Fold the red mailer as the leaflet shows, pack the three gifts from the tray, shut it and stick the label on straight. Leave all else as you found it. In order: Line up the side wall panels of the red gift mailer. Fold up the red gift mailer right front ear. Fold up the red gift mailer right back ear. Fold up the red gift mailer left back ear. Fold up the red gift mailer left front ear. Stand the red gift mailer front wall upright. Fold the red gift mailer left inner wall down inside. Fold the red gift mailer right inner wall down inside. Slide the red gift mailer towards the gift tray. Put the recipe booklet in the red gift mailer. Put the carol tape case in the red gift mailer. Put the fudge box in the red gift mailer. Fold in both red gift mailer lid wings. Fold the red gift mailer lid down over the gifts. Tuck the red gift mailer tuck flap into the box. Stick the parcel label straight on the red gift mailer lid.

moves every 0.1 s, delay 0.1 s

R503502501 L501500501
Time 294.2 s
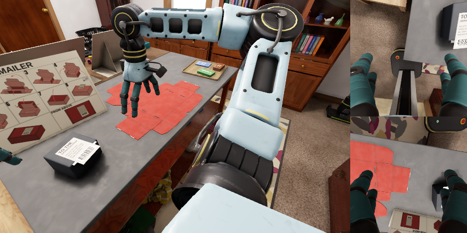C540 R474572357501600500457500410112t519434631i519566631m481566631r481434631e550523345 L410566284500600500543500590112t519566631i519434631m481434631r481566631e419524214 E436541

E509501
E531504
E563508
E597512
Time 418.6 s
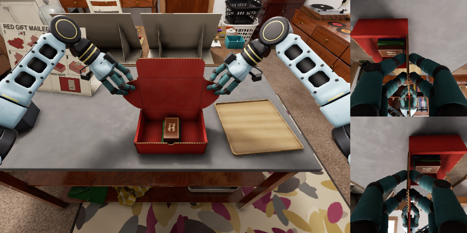C549 R533587360443582502498501400000t518494630i519506631m481505631r481493630e595566292 L459587360558582501501498600000t519507631i519491631m481492631r481508631e403567291 E500549

R500500496500507500500m500459463 L500500496500493500500t500469477i500542463m500543460r500459463
R500500491500519500500e518500487 L500500491500481500500t500470478i500542464m500543461r500460464
R499500486500530501500 L501500486500470500500
R497500484501535501500 L503500483500464499500e471503474
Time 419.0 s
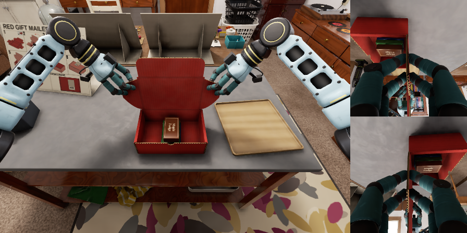C549 R533587359443582507490501401000t518494630i519506631m481505630r481493630e598566290 L459587359557582505493498600000t519504630i519492630m481494631r481506630e401568288 E500549

R495500484501537501500 L504500484500462499500i500541464e475499477
R494501486500537501500 L506501486499462499500
R492501487500537501500 L507501487499462499500
R491501488500537501500 L509501488500462499500
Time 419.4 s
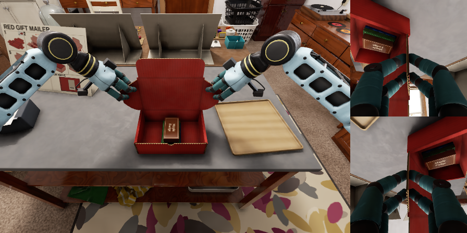C549 R532587356451582531449502414000t518494630i519505631m481506631r481494630e606567284 L460587355550582530451498587000t519504630i519493630m481494631r481506630e391569280 E500549

R490500489500538501500 L510501488500462498500
R488501490500538502500 L511500490500462498500
R487500492500538502500 L513500491500462498500
R487501494500538502500 L514500493500461499500
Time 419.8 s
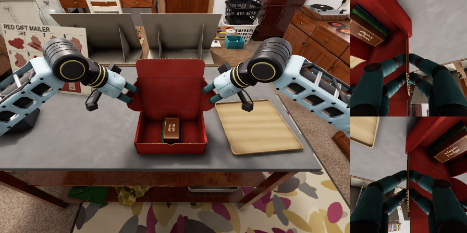C549 R529587352469582549417502445000t518494630i519505631m481506631r481494630e606567284 L463587352532581549418499557000t519504630i519493630m481494631r481506630e390569279 E500549

R486500495500537501500 L515500494500461498500
R486500496500537501500 L515500496500461498500
R486501498500538501500 L515500498500462499500
R485501499500538501500e454493526 L515500499500462499500
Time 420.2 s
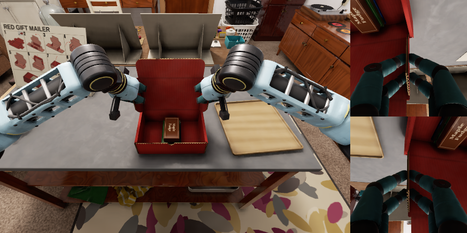C549 R525587351492581558401501486000t518494630i519505631m481506631r481494630e596567292 L467587350508581558401500514000t519504630i519492630m481494631r481506630e399570287 E500549

R488500499500531500500e462489521 L513500499500469499500e538491524
R492500499501519500500e477490512 L508500499500481499500
L504500498500492500500
hold
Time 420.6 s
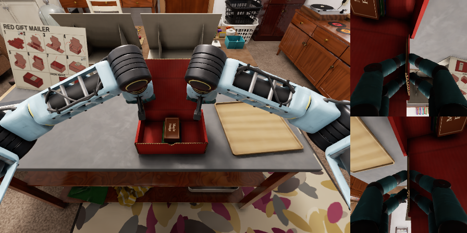C549 R521587351514581557403500524000t518494630i519505631m481505631r481493630e584565299 L471587350486581557403501476000t519504630i519492630m481494631r481506630e411569295 E500549

hold
L501501499
R500501499499499500500t500516491i500475484m500475484r500524485 L500501499500502500500t500484491i500524485m500526484r500476485
R501501499499497500500t500499500i500499500m500501500r500501500 L500501499500503500500t500501500i500500501m500499500r500499500
